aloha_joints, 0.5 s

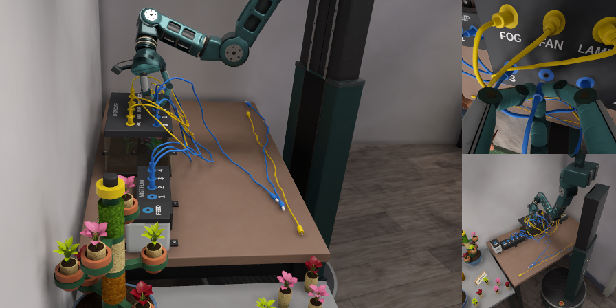R joints 29 19 92 51 -105 129, 447 -75 974, -15 29 -94, -70 -70 -10, 8, tips 0 -12 151, 11 7 151, -10 6 150. Torso joints 801. Base. Camera 954 1228 1529, -46 -77 -45, -88 47 8
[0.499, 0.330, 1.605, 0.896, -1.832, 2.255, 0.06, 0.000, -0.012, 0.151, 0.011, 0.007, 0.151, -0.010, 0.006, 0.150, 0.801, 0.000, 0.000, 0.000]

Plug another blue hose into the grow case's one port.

[0.503, 0.305, 1.630, 0.882, -1.790, 2.222, 0.07, 0.000, 0.008, 0.139, -0.016, -0.008, 0.131, 0.014, -0.008, 0.133, 0.801, 0.000, 0.000, 0.000]
